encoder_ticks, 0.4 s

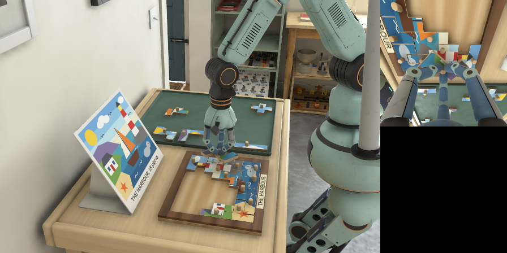R joints -41 24 115 -8 35 68, 323 287 81, 0 0 -100, 94 -35 0, 7, tips 0 -12 146, 9 5 146, -10 6 146. Torso joints 291. Base. Camera 8 1284 729, 33 -81 -48, -93 -38 -1
1586,2326,3359,1957,2451,2818,7,0,-12,146,9,5,146,-10,6,146,291,0,0,2048

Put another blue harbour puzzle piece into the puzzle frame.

1450,2400,3237,1955,2509,2623,0,0,-5,142,-1,0,140,0,-1,140,291,0,0,2048
